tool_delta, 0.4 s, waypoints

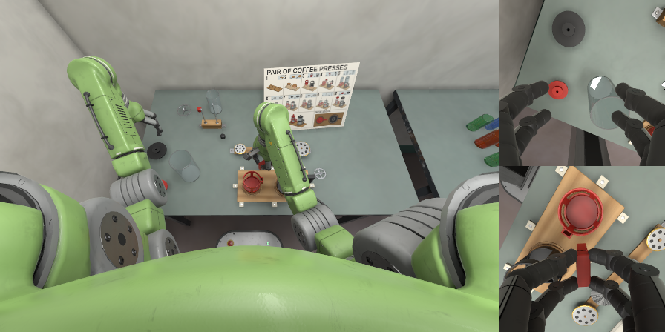R 57 673 315, -1 100 -5, -60 3 80, 9, tips 18 -11 145, 18 14 145, -18 14 146, -18 -11 146. L -377 593 389, 0 100 0, 89 0 45, 73, tips 18 44 147, 18 -44 147, -18 -44 146, -18 44 147. Base. Head 0 66. Camera 852, 0 91 40, 100 0 0

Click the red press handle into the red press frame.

R509464521497498563491t500536474i500450458m500448455r501550455 L500500500t500500500i500500500m500500500r500500500 B500500500 E500500
